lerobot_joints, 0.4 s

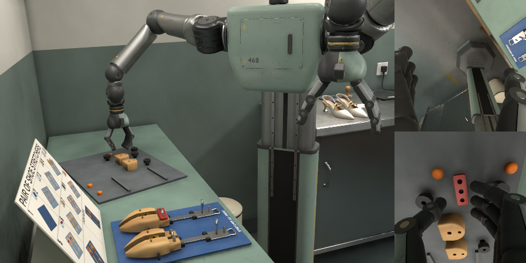R joints 68 122 -115 99 -45 5 -83, 81 -679 910, 1 -1 -100, -86 51 -1, 35, tips 0 -30 145, 23 23 147, 0 23 147, -23 23 147. L joints 138 40 -130 110 -73 31 -118, 498 255 1207, 0 0 -100, 0 -100 0, 126, tips 0 76 145, 23 -74 147, 0 -74 147, -23 -74 147. Torso joints 851. Base. Camera 1325 354 1429, -85 -45 -29, -45 89 -4
{"right_j1.pos": 68.1, "right_j2.pos": 122.2, "right_j3.pos": -114.7, "right_j4.pos": 99.1, "right_j5.pos": -44.9, "right_j6.pos": 5.0, "right_j7.pos": -82.8, "right_grip.pos": 28, "right_thumb_x.pos": 0.0, "right_thumb_y.pos": -29.9, "right_thumb_z.pos": 145.4, "right_index_x.pos": 23.0, "right_index_y.pos": 22.7, "right_index_z.pos": 147.0, "right_middle_x.pos": 0.0, "right_middle_y.pos": 22.9, "right_middle_z.pos": 146.9, "right_ring_x.pos": -23.0, "right_ring_y.pos": 22.6, "right_ring_z.pos": 147.1, "left_j1.pos": 138.0, "left_j2.pos": 40.0, "left_j3.pos": -129.8, "left_j4.pos": 109.8, "left_j5.pos": -73.0, "left_j6.pos": 31.0, "left_j7.pos": -118.2, "left_grip.pos": 100, "left_thumb_x.pos": 0.0, "left_thumb_y.pos": 75.7, "left_thumb_z.pos": 144.9, "left_index_x.pos": 23.0, "left_index_y.pos": -74.0, "left_index_z.pos": 146.6, "left_middle_x.pos": 0.0, "left_middle_y.pos": -74.0, "left_middle_z.pos": 146.6, "left_ring_x.pos": -23.0, "left_ring_y.pos": -74.0, "left_ring_z.pos": 146.6, "t1.pos": 850.9, "forward.pos": 0.0, "left.pos": 0.0, "turn_left.pos": 0.0}

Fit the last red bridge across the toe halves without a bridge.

{"right_j1.pos": 67.9, "right_j2.pos": 121.7, "right_j3.pos": -116.1, "right_j4.pos": 98.8, "right_j5.pos": -43.0, "right_j6.pos": 5.1, "right_j7.pos": -85.2, "right_grip.pos": 22, "right_thumb_x.pos": 0.0, "right_thumb_y.pos": -24.7, "right_thumb_z.pos": 144.0, "right_index_x.pos": 23.0, "right_index_y.pos": 20.8, "right_index_z.pos": 146.3, "right_middle_x.pos": 0.0, "right_middle_y.pos": 20.6, "right_middle_z.pos": 146.4, "right_ring_x.pos": -23.0, "right_ring_y.pos": 20.3, "right_ring_z.pos": 146.4, "left_j1.pos": 138.0, "left_j2.pos": 40.1, "left_j3.pos": -129.8, "left_j4.pos": 109.8, "left_j5.pos": -73.1, "left_j6.pos": 31.0, "left_j7.pos": -118.2, "left_grip.pos": 100, "left_thumb_x.pos": 0.0, "left_thumb_y.pos": 75.7, "left_thumb_z.pos": 144.9, "left_index_x.pos": 23.0, "left_index_y.pos": -74.0, "left_index_z.pos": 146.6, "left_middle_x.pos": 0.0, "left_middle_y.pos": -74.0, "left_middle_z.pos": 146.6, "left_ring_x.pos": -23.0, "left_ring_y.pos": -74.0, "left_ring_z.pos": 146.6, "t1.pos": 850.9, "forward.pos": 0.1, "left.pos": 0.1, "turn_left.pos": 0.0}
